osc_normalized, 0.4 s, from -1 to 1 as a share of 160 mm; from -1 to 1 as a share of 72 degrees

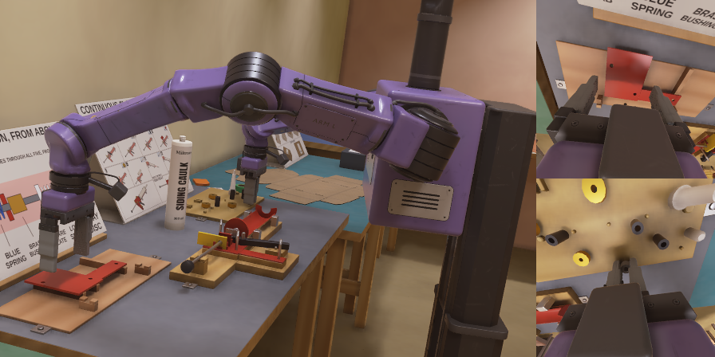R 412 -516 22, 0 0 -100, -19 -98 0, 16. L 652 245 62, 0 0 -100, -19 -98 0, 94. Base. Camera 228 1367 492, 7 -98 -21, -99 -10 12

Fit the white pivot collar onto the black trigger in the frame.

[-0.017, 0.217, 0.295, 0.000, 0.000, 0.000, 0.74, 0.000, 0.000, 0.000, 0.000, 0.000, 0.000, -1.00, 0.000, 0.000, 0.000]
